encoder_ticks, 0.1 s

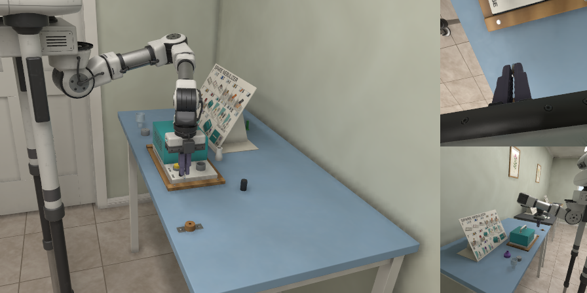R joints -5 104 97 123 82 77 -16, 470 -335 939, 1 -1 -100, 98 -18 1, 5. Torso joints 676. Base. Camera -15 -1252 1490, 50 76 -41, 85 -53 7
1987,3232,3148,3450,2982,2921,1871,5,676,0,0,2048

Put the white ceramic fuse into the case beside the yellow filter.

1879,3227,3147,3508,2997,2919,1919,0,676,0,0,2048
